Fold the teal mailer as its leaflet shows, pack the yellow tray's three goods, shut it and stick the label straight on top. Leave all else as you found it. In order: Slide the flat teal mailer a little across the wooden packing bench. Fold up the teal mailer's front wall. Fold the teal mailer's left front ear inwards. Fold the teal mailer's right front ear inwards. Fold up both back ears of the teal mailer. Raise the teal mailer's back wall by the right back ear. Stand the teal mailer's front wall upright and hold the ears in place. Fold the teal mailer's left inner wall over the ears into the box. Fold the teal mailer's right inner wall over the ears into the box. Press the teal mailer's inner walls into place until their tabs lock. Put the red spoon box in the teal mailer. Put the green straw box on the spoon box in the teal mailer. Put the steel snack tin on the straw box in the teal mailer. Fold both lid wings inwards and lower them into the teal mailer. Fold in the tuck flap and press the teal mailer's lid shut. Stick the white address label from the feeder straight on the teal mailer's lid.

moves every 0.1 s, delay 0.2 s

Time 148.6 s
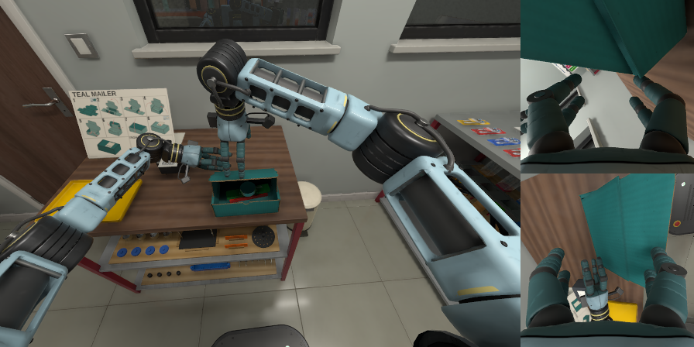C546 R486580348501598520492521402112t519434631i519567631m481565631r481434631e554546310 L470609369589542520454571553068t519543631i519458631m481457631r481542631e409581282 E494546

hold
R502505495501501500500i500501500 L502500498500501500500
R503515488502502500500 L504501495500502500500
R504530479505503499500 L505502490506506501500
R505543469508502499500 L505503485516510503500
R504554464511501498500 L503504481528514506500
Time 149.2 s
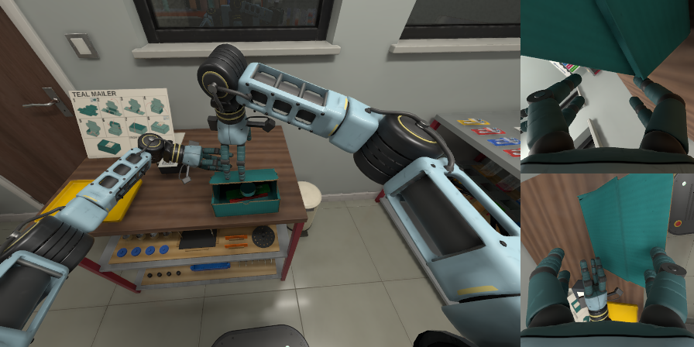C546 R486584345502597522490523403112t519434631i519566631m481565631r481434631e556549310 L471609368589542518455571555068t519543631i519458631m481457631r481542631e409582282 E494546

R503561464514500498500 L501506478539518508500
R502559470514500499500 L499507478542520508500
R501550478512500499500 L499507481538518507500
R501538485510500499500i500501499 L499505487528514505500
R501529490510500499500 L500503492516508503500
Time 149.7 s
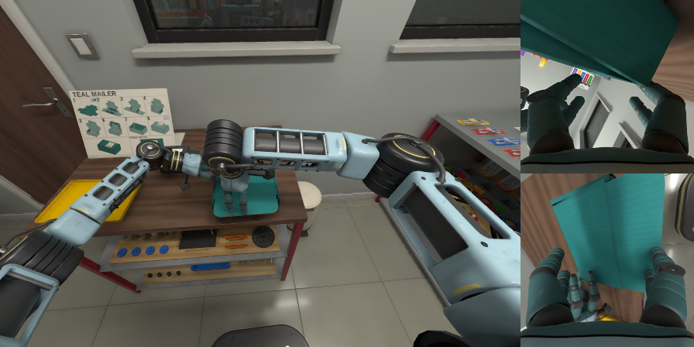C546 R487605334504592539490539409112t519434631i519566631m481565631r481434631e561558310 L471611361589542518467533588069t519543631i519458631m481457631r481542631e405586276 E494546

R500528494511500499500i500499500m500501499 L500501496
R500533499512500499500m500501499
R499533502510500498500m500503499
R500525503507500498500
Rm500505498
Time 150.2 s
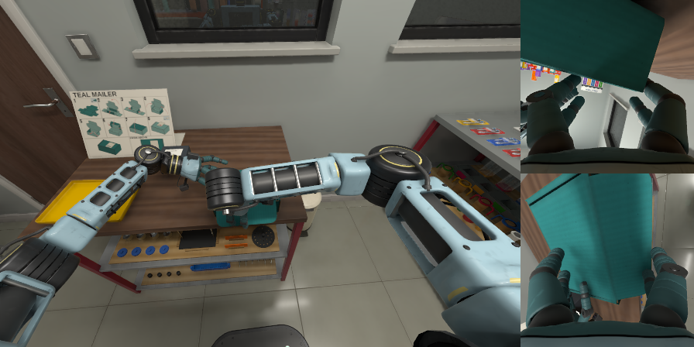C545 R487618332505586551490552415112t519434631i519566631m481563632r481434631e560564310 L470612359589542518472520594069t519543631i519458631m481457631r481542631e404587275 E494546

Rm500502500
hold
Rm500498501 Lt500498500
Rm500496502
Rm500495502 L501499499499499500500t500501500i500497500m500498500r500503500
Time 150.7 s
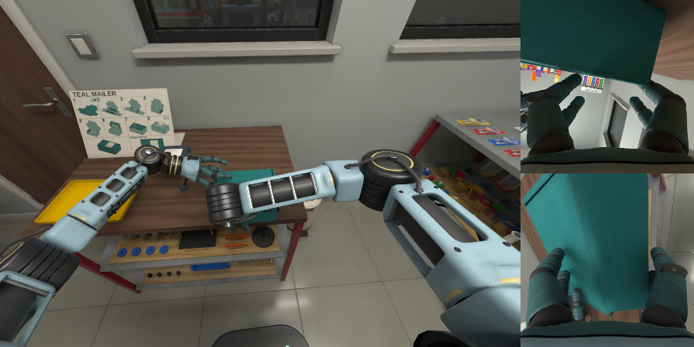C546 R487621333506584554491555417112t519434631i519566631m481570629r481434631e559565309 L470612359589542517472520594070t519544631i519458631m481457631r481542631e404587275 E494546

Rm500495502 L502497503491495498500
R501498500m500494502 L502494507480490496500m500498500
R501492503498499501500m500494502 L502492511469485494500r500501500
R501485506496499501500m500494502 L502492513463482493500
R501478509492499501500 L502493513464483494500
R501474512489500501500m500494503 L502495512468485494500
